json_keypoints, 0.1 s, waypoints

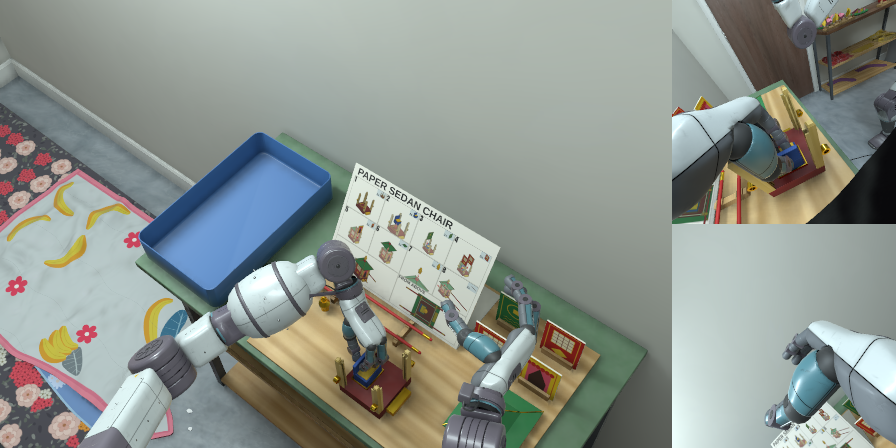R 741 -152 608, 56 83 -5, 83 -56 0, 93, tips 22 1 153, 30 114 155, 6 115 154. L 733 122 99, -22 -2 -98, 12 99 -4, 7, tips 22 -45 153, 30 -73 154, 6 -71 155. Base. Camera 97 -447 1761, 44 41 -80, 60 -80 -8
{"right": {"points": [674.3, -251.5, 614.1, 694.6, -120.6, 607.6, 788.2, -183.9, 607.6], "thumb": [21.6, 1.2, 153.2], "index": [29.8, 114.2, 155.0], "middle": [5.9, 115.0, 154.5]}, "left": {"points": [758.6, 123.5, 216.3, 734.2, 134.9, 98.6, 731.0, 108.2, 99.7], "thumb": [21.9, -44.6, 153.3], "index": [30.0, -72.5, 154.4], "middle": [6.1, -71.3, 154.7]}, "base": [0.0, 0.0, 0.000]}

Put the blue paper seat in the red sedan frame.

{"right": {"points": [691.4, -250.3, 584.8, 718.4, -123.1, 580.1, 800.9, -180.2, 579.8], "thumb": [21.6, 9.1, 153.2], "index": [29.8, 107.4, 154.9], "middle": [5.8, 107.7, 154.4]}, "left": {"points": [759.1, 123.0, 216.2, 734.2, 136.8, 98.6, 730.8, 106.5, 99.7], "thumb": [21.9, -41.6, 153.3], "index": [30.0, -75.2, 154.3], "middle": [6.1, -73.9, 154.8]}, "base": [0.7, 0.1, 0.000]}
